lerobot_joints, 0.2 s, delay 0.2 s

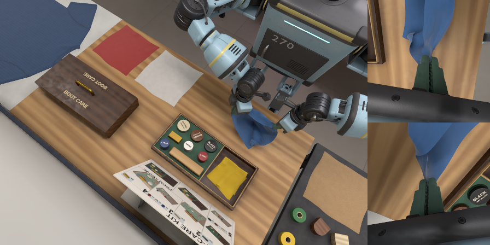R joints 119 23 -110 111 -87 72 -46, 408 -65 128, 0 0 -100, 75 66 0, 2. L joints 124 38 -111 122 97 -63 -25, 389 107 161, -1 -19 -98, -97 25 -4, 2. Torso joints 466. Base. Camera 926 -31 969, -37 -19 -91, -56 82 6
{"right_j1.pos": 119.1, "right_j2.pos": 22.7, "right_j3.pos": -110.2, "right_j4.pos": 110.7, "right_j5.pos": -86.6, "right_j6.pos": 71.6, "right_j7.pos": -45.8, "right_grip.pos": 2, "left_j1.pos": 123.8, "left_j2.pos": 38.1, "left_j3.pos": -110.7, "left_j4.pos": 121.8, "left_j5.pos": 96.8, "left_j6.pos": -63.4, "left_j7.pos": -24.8, "left_grip.pos": 2, "t1.pos": 465.5, "forward.pos": 0.0, "left.pos": 0.0, "turn_left.pos": 0.0}

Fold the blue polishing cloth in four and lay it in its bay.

{"right_j1.pos": 123.1, "right_j2.pos": 22.7, "right_j3.pos": -107.2, "right_j4.pos": 108.6, "right_j5.pos": -80.6, "right_j6.pos": 75.3, "right_j7.pos": -34.8, "right_grip.pos": 5, "left_j1.pos": 129.2, "left_j2.pos": 38.3, "left_j3.pos": -110.4, "left_j4.pos": 118.7, "left_j5.pos": 102.2, "left_j6.pos": -69.8, "left_j7.pos": -22.5, "left_grip.pos": 5, "t1.pos": 466.1, "forward.pos": 0.0, "left.pos": 0.0, "turn_left.pos": 0.0}
